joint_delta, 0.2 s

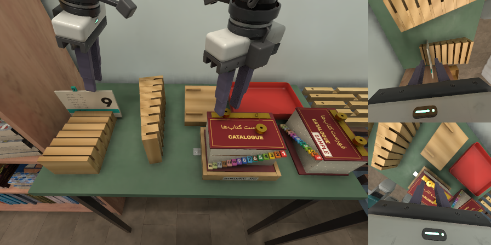R joints 125 26 -112 99 -60 81 34, 432 -99 142, 0 0 -100, 51 -86 0, 34. L joints 117 30 -108 84 103 -100 -41, 511 230 151, 1 26 -97, -100 1 -1, 34. Torso joints 255. Base. Head 0 50. Camera 147 0 420, 64 0 -77, 0 -100 0

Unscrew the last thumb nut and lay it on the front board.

R503500495502502496532500 B500500500
